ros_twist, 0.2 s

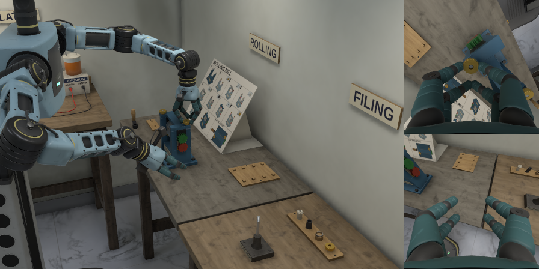R 461 -218 977, 66 38 -64, 50 -87 0, 47, tips 19 -31 131, 19 32 131, -19 31 131, -19 -31 131. L 541 126 984, 0 0 -100, -91 42 0, 21, tips 19 17 130, 19 -19 131, -19 -5 126, -19 6 127. Base. Camera 386 -1447 1681, 12 89 -44, 99 -13 0

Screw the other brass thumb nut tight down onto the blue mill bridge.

right_twist: {linear: {x: 0.000, y: 0.000, z: 0.000}, angular: {x: 0.00, y: 0.00, z: 0.00}}
right_gripper: {position: 0.047}
right_thumb: {thumb_x: 0.000, thumb_y: 0.000, thumb_z: 0.000}
right_index: {index_x: 0.000, index_y: 0.000, index_z: 0.000}
right_middle: {middle_x: 0.000, middle_y: 0.000, middle_z: 0.000}
right_ring: {ring_x: 0.000, ring_y: 0.000, ring_z: 0.000}
left_twist: {linear: {x: 0.004, y: -0.002, z: 0.003}, angular: {x: 0.02, y: -0.03, z: -0.06}}
left_gripper: {position: 0.006}
left_thumb: {thumb_x: 0.000, thumb_y: 0.000, thumb_z: 0.000}
left_index: {index_x: 0.000, index_y: 0.000, index_z: 0.000}
left_middle: {middle_x: 0.000, middle_y: 0.000, middle_z: 0.000}
left_ring: {ring_x: 0.000, ring_y: 0.000, ring_z: 0.000}
cmd_vel: {linear: {x: 0.000, y: 0.000}, angular: {z: 0.00}}
